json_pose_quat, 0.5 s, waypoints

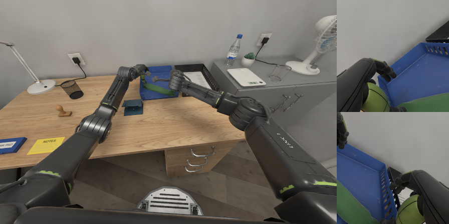R 718 10 827, 47 6 -88, 88 -7 46, 61, tips 15 9 124, 24 85 126, 6 85 125, -10 41 65, -21 40 58. L 783 190 824, 46 -13 -88, -88 7 -47, 61, tips 15 -9 125, 24 -84 125, 6 -85 125, -10 -40 66, -22 -39 60. Base. Camera 103 5 1231, 67 3 -74, 5 -100 0
{"right": {"position": [0.718, 0.010, 0.827], "rotation": [0.143, 0.703, 0.668, 0.197], "gripper": 0.061, "thumb": [0.015, 0.009, 0.124], "index": [0.024, 0.085, 0.126], "middle": [0.006, 0.085, 0.125], "ring": [-0.010, 0.041, 0.065], "little": [-0.021, 0.040, 0.058]}, "left": {"position": [0.783, 0.190, 0.824], "rotation": [0.132, -0.651, 0.718, -0.207], "gripper": 0.061, "thumb": [0.015, -0.009, 0.125], "index": [0.024, -0.084, 0.125], "middle": [0.006, -0.085, 0.125], "ring": [-0.010, -0.040, 0.066], "little": [-0.022, -0.039, 0.060]}, "base": [0.000, 0.000, 0.000]}

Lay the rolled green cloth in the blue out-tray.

{"right": {"position": [0.630, -0.034, 0.874], "rotation": [0.143, 0.703, 0.669, 0.196], "thumb": [0.015, 0.008, 0.124], "index": [0.024, 0.085, 0.125], "ring": [-0.010, 0.040, 0.066], "little": [-0.021, 0.039, 0.060]}, "left": {"position": [0.694, 0.195, 0.872], "rotation": [0.131, -0.651, 0.718, -0.207], "thumb": [0.015, -0.008, 0.124], "index": [0.024, -0.085, 0.125], "little": [-0.021, -0.039, 0.060]}}
